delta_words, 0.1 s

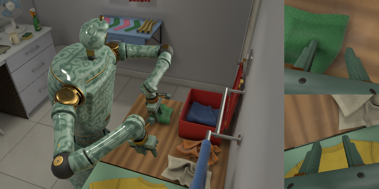R -1 874 714, 28 95 16, 90 -20 -39, 39. L 56 985 1068, 25 97 0, -35 10 -93, 51. Base. Camera 1026, -2 61 79, 100 4 0

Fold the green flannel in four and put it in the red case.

R right 0 L down 13 tipaway 0 B500500500
